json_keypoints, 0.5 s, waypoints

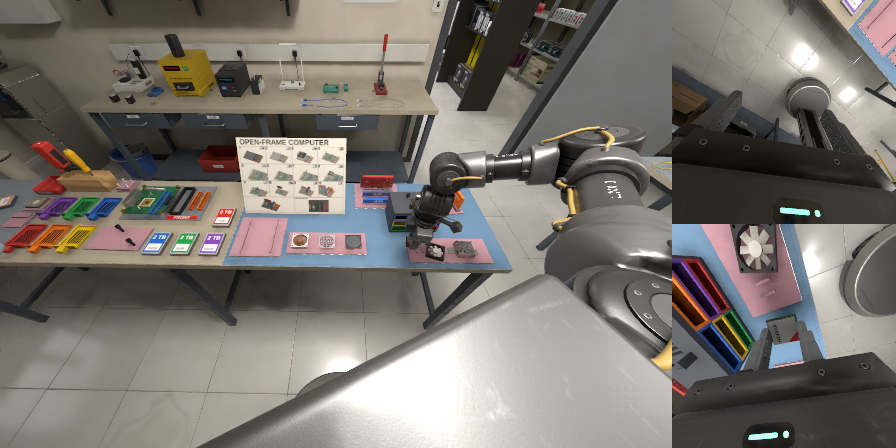R 423 -435 100, 10 -7 -99, -84 53 -12, 35. L 476 415 438, 0 0 -100, 0 -100 0, 110. Base. Camera 120 -30 704, 59 -25 -77, -39 -92 0
{"right": {"points": [410.5, -426.5, 218.6, 446.2, -449.1, 103.0, 399.9, -420.0, 96.1]}, "left": {"points": [475.8, 415.4, 558.1, 475.8, 350.3, 438.1, 475.8, 480.3, 438.1]}, "base": [0.0, 0.0, 0.000]}

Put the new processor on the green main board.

{"right": {"points": [473.1, -319.4, 263.9, 487.5, -340.5, 143.9, 458.0, -298.6, 143.9]}, "left": {"points": [476.8, 415.7, 557.6, 476.8, 350.6, 437.7, 476.8, 480.6, 437.6]}, "base": [0.1, 0.0, 0.000]}
